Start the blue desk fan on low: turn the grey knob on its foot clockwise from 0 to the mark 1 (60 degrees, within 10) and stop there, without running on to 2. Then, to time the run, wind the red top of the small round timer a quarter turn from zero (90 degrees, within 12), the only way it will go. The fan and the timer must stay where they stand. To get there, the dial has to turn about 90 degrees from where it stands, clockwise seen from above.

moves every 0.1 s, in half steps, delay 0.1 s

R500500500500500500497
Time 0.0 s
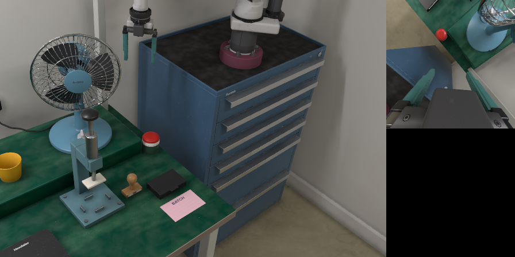C537 R473682588500600500400500507080

R496506495499502502500
R490514489497506505489
R478530479491512511500
R464548466486520519490
R455566455480528525500
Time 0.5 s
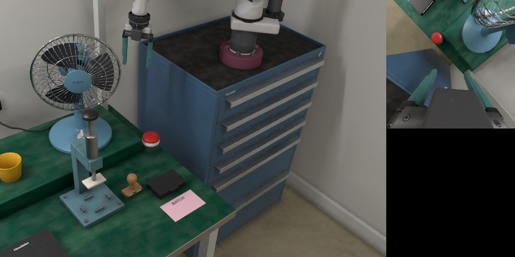C537 R470687585494600496401495514062

R449578449475534529489
R447584448470534529500
R450584448466534528495
R454578448463532529500
R458572446460528527500
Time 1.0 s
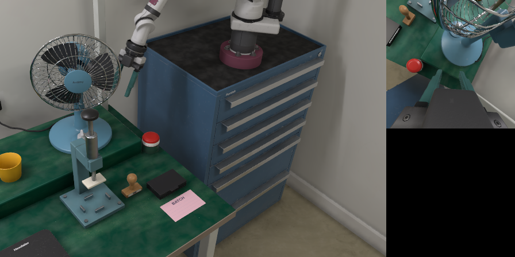C537 R457708572467592478413480545043

R459562444458526526500
R463552442456524525500
R463538442452520524500
R466526441450516523500
R469514443452512524500
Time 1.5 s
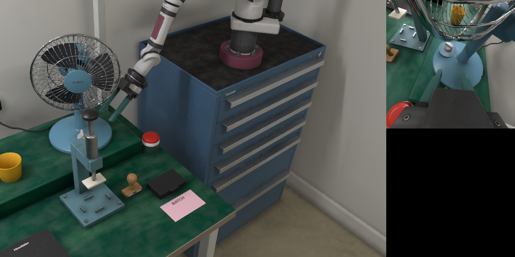C537 R447722557443569456430486570043

R470502446453510523500
R477494457462506519500
R485490472473504514500
R491492485483502508500
hold
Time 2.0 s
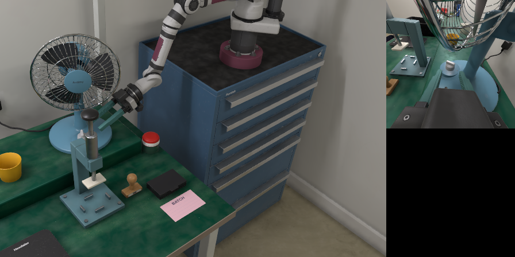C537 R441722546430542442436500577043

hold
hold
R493504493
R483510482500502500500
R473516476
R469518474500504500500
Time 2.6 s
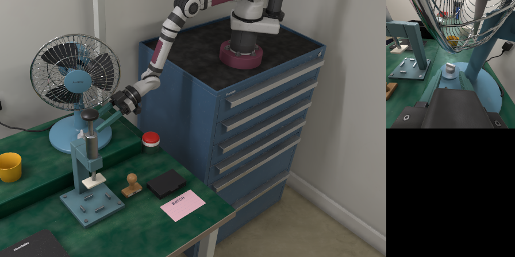C537 R439723544430541442436500577043

R468516476
R470516477500502500500
R477512484
R487506490500502500482
hold
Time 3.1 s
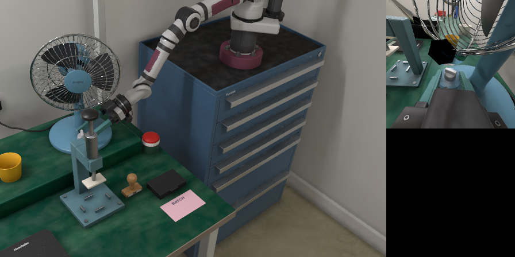C537 R431727537429541443438500578043

R498500499
hold
hold
hold
R498500499500502500493
R497500501500510500500
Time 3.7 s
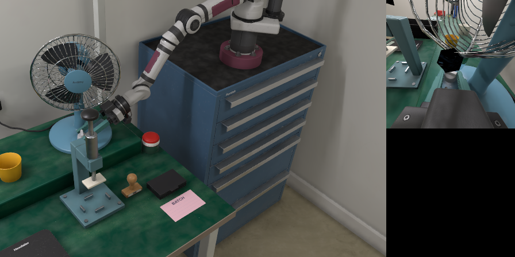C537 R430728537428541444439500579031

R497500501500520500500
R496498500500532500500
R494498501499540502500
R497500501499534502500
R498500499499524502512
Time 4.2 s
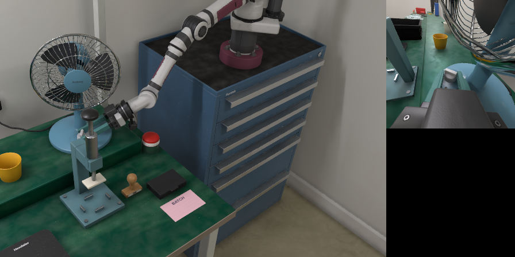C537 R430728538416541465462500592031

hold
R499500497499502502500
hold
hold
hold
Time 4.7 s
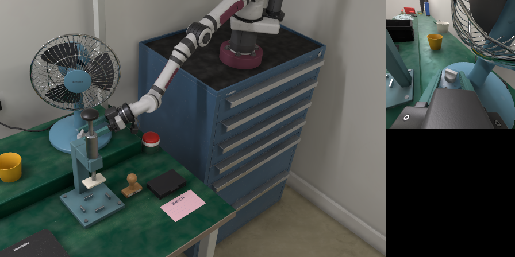C537 R430728537413540472469500595043

R498498499500488500500
R497498501500476500500
R497500501500466500500
R501502498500462500500
R502502497501466498500
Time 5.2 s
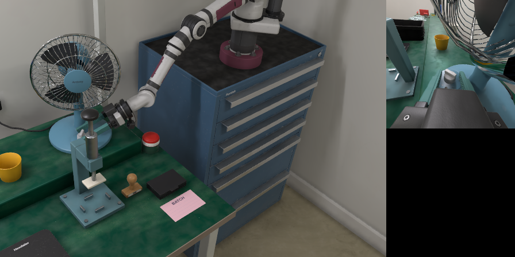C537 R429728537419540456452500588043

R502500497501472498481
R503502499500484500500
hold
R501500498500498500500
hold
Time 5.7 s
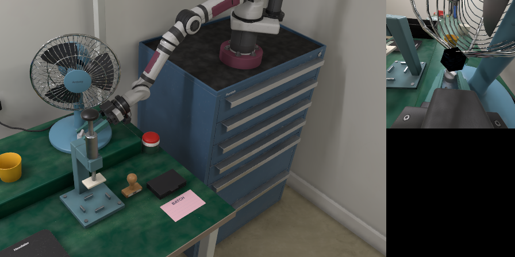C537 R430728537428541444439500579031

hold
R498498499500502500493
R498498499500510500504
R497498501500520500500
R497498501497532501500
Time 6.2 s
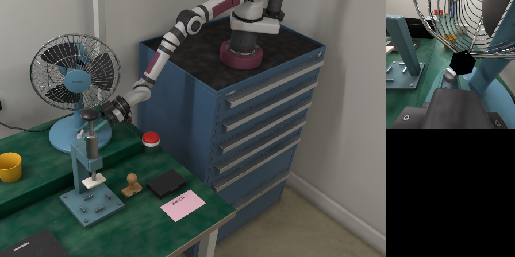C537 R430728537425541448443499582031

R497498501497538501500
R498498499497534501500
R499498497497524501512
R499498497497512501500
hold
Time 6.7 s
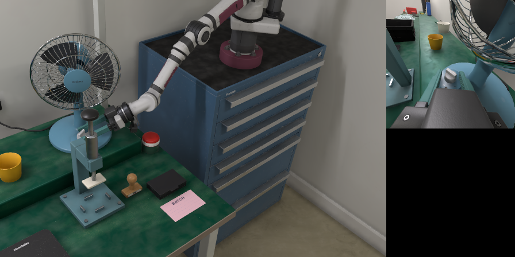C537 R429728538413541471469500595043

R498500499500488500500
R499500497500476500500
R499500497500468500500
R502502497500462500500
R504502498500464500500
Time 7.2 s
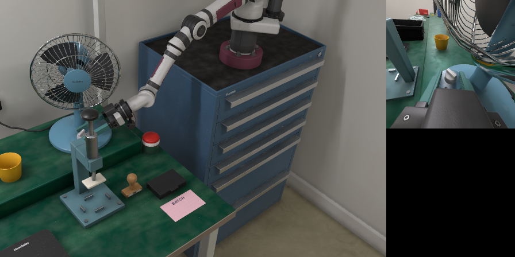C537 R429728537419540457453500588043

R504500498500472500482
R501500498501484498500
hold
R500500500500498500500
R502500497
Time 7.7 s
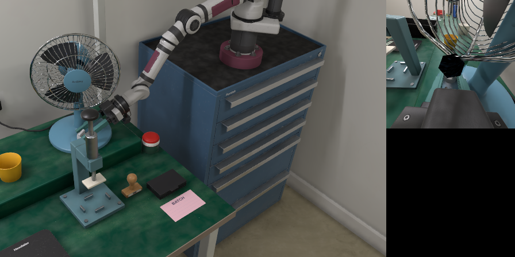C537 R429728537428541444439500579030

hold
R502500497500502500494
R501500498500510500500
R501500498500518500500
R498498499499530502500
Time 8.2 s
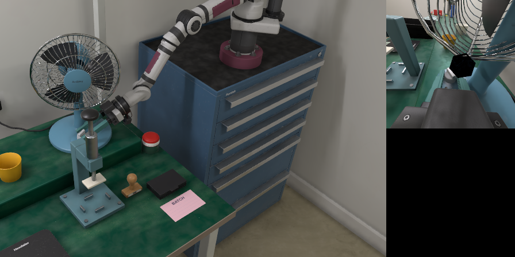C537 R429728537425541448443500582030

R498498499499538502500
R501498498498534499500
R501500498498524499513
R500500496497514501500
hold
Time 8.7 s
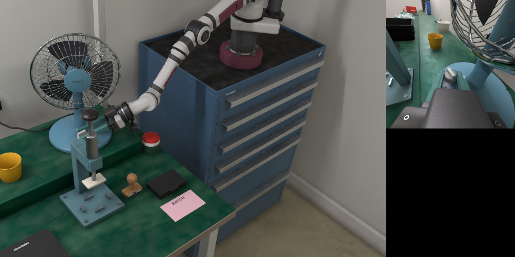C537 R429728538413541472469499595032

hold
hold
R500500500
hold
hold
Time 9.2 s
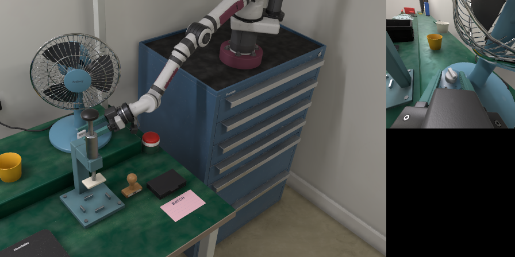C537 R429728538413541472469500595044

hold
hold
hold
hold
hold
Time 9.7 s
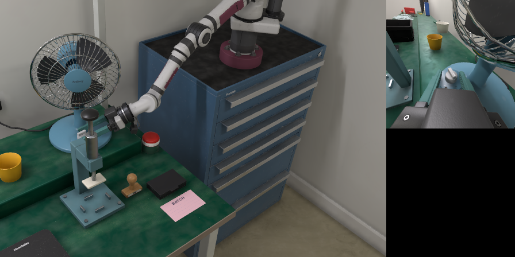C537 R429728538413541472469500595044

hold
hold
hold
hold
hold
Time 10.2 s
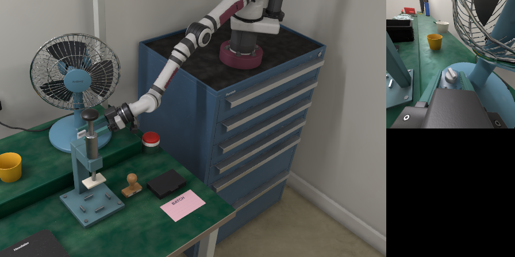C537 R429728538413541472469500595044

hold
hold
hold
hold
hold
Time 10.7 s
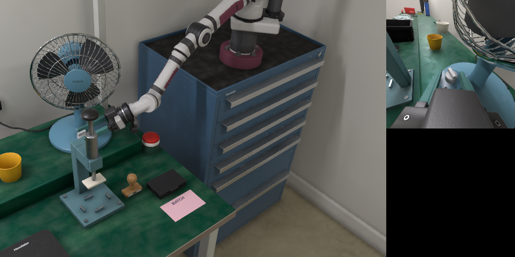C537 R429728538413541472469500595044

hold
hold
hold
hold
hold
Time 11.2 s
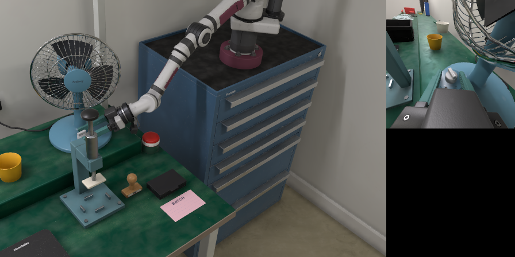C537 R429728538413541472469500595044

hold
hold
hold
hold
hold
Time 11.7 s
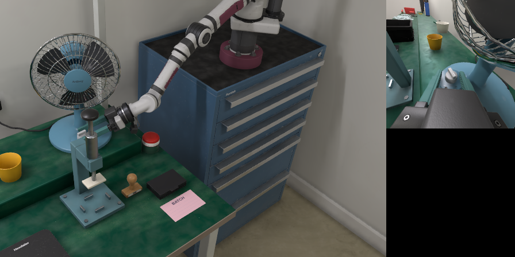C537 R429728538413541472469500595044

hold
hold
hold
hold
hold
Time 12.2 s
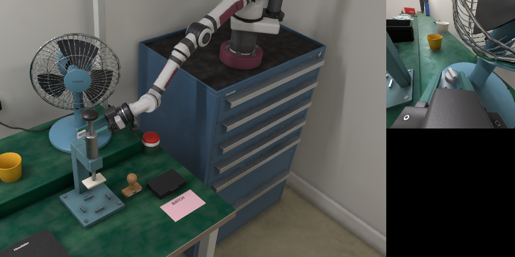C537 R429728538413541472469500595044

hold
hold
hold
hold
hold
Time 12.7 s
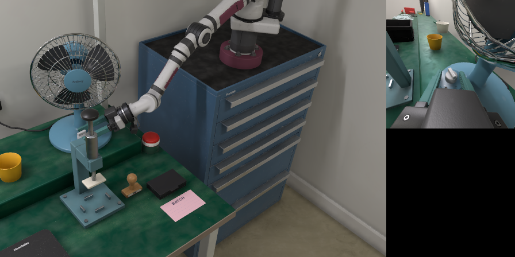C537 R429728538413541472469500595044

hold
hold
hold
hold
hold
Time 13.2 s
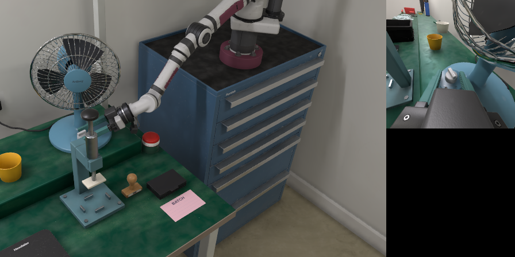C537 R429728538413541472469500595044

hold
hold
hold
hold
hold
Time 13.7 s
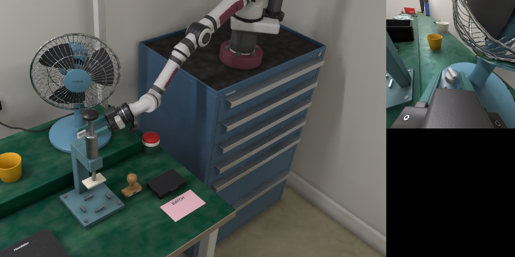C537 R429728538413541472469500595044

hold
hold
hold
hold
hold
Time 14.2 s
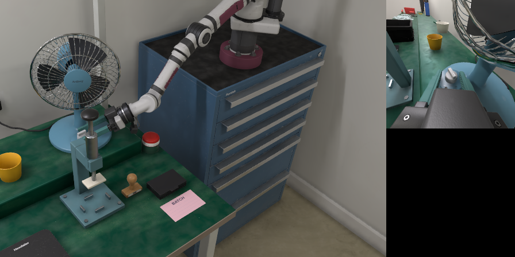C537 R429728538413541472469500595044

hold
hold
hold
hold
hold
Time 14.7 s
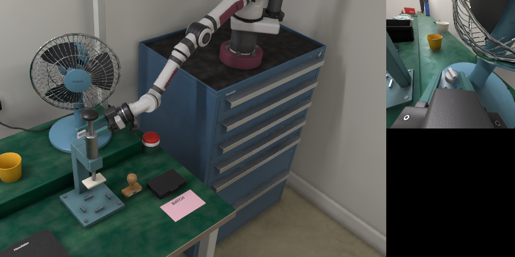C537 R429728538413541472469500595044

hold
hold
hold
hold
hold
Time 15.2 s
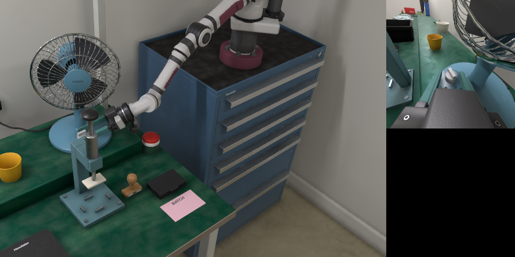C537 R429728538413541472469500595044

hold
R511494505
R526490507501498498500
R551484506504494493500
R571484504507488485503
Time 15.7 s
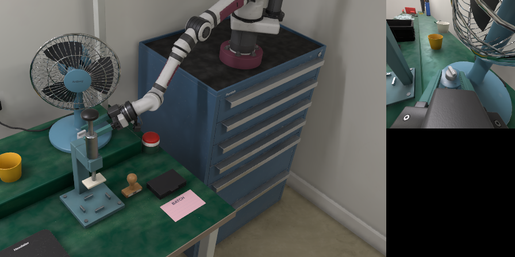C537 R433727539414542471468500595044

R577494498513478475500
R571506492519470465506
R570510494523466460500
R568508500523464460508
R567506509523464460500
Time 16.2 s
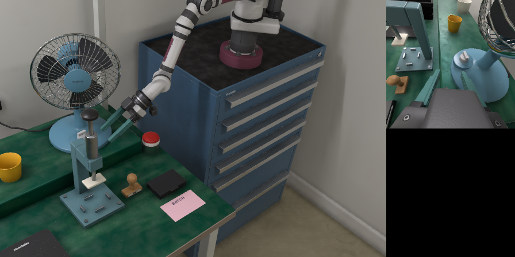C537 R452726538436566461446498584059

R568506519525466459507
R567508532530468462500
R566510541534466464507
R567514548537468464500
R568516554540472466500
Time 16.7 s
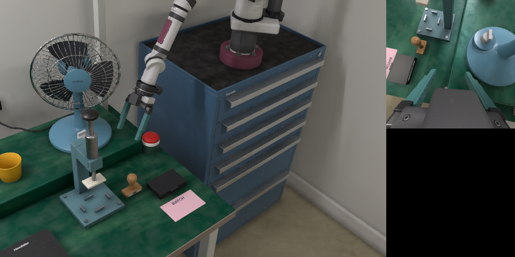C537 R470728545474591468423500564075

R568516557542476470500
R565516554541478476500
R552514542532482482500
R535510527522488488500
R518504513511496493500
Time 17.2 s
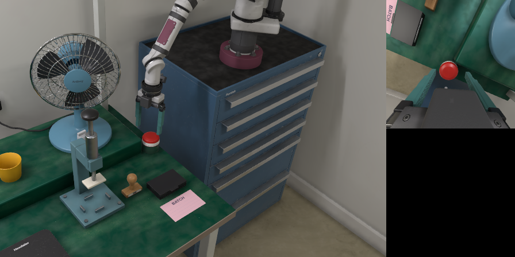C537 R485732557498600496412500548075

hold
R502500501501500498500
hold
hold
hold
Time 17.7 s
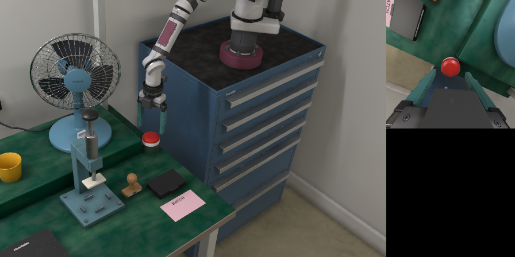C537 R487732558500600500412500547075

hold
hold
hold
hold
hold
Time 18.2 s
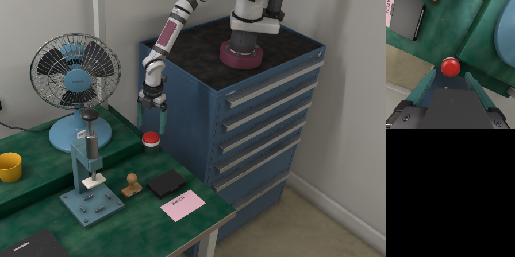C537 R487732558500600500412500547075

hold
hold
hold
hold
hold
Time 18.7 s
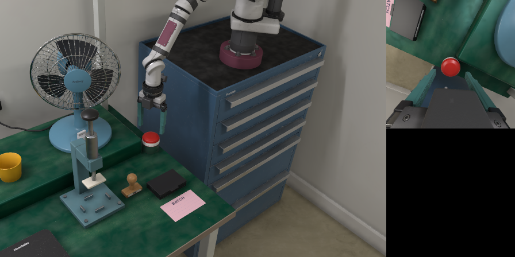C537 R487732558500600500412500547075

hold
hold
hold
hold
hold
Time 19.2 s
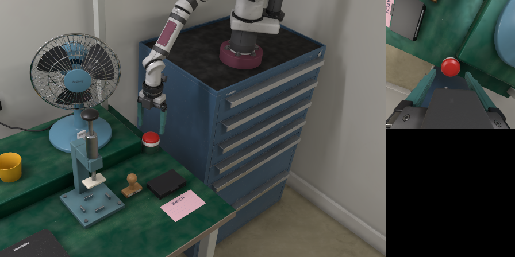C537 R487732558500600500412500547075

hold
hold
hold
hold
hold
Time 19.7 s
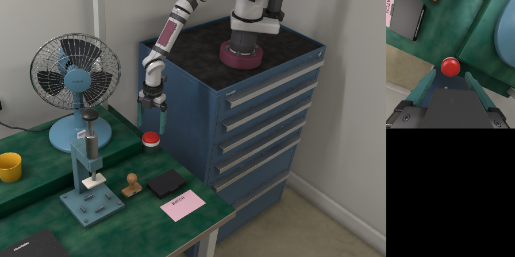C537 R487732558500600500412500547075

hold
hold
hold
hold
hold
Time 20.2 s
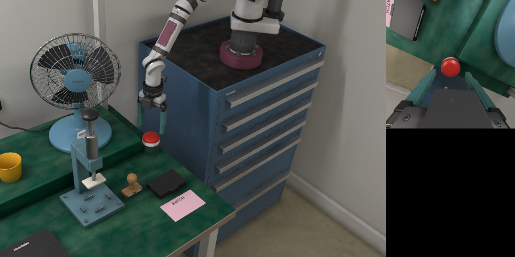C537 R487732558500600500412500547075

hold
hold
hold
hold
R500502500500498500496
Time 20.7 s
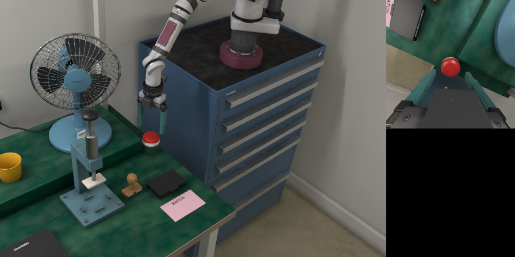C537 R487732558500600500412500547075

R499510502500494500500
R499522502500492500500
R499532502500494500500
R500538500500496500500
R500538500
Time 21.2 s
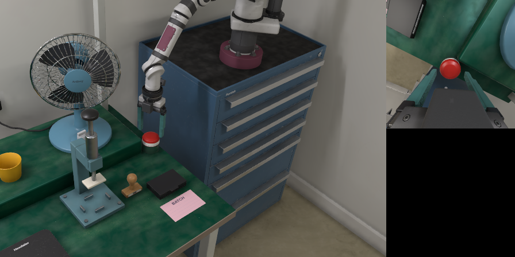C537 R487738559500600500410500543071

R500536500
R500526500
R500516500
hold
hold
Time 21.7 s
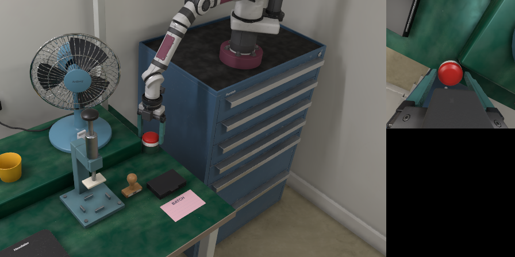C537 R487745559500600500409500542071

hold
R500500500500500500484
hold
hold
hold
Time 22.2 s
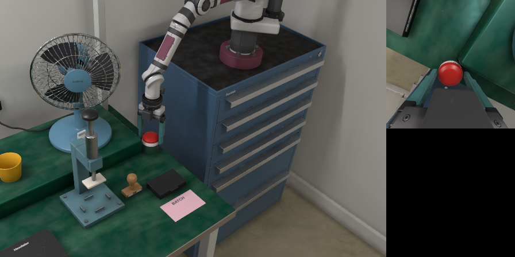C537 R487745559500600500409500542062

hold
hold
R500500500500500500493
R500504500500500500504
R500510500
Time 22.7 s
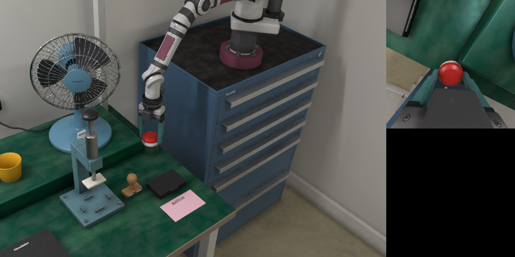C537 R487745559500600500409500542061

R500512500
R500514500500502500500
R500514500500514500500
R500514500500530500500
R500514500500550500500
